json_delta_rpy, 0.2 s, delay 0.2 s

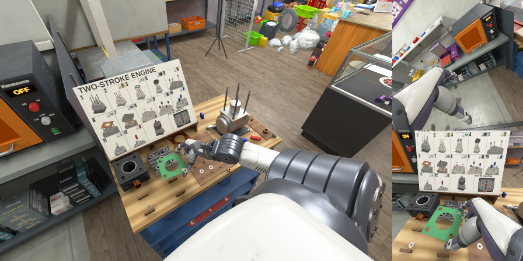R 409 -268 123, 23 54 -81, 92 -39 0, 61, tips 15 -5 124, 15 96 125, 6 45 63, -10 43 56, -22 41 51. L 394 467 516, 0 0 -100, -100 0 0, 96, tips 15 12 123, 21 -106 124, 4 -106 125, -13 -107 122, -28 -104 102. Base. Head -44 47. Camera 107 -56 685, 49 -48 -73, -70 -72 0

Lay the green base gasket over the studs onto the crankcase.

{"right": {"position": {"x": 0.8, "y": -39.7, "z": 23.6}, "rotation": {"roll": -0.1, "pitch": -0.2, "yaw": -9.1}, "grip": 0.47}}
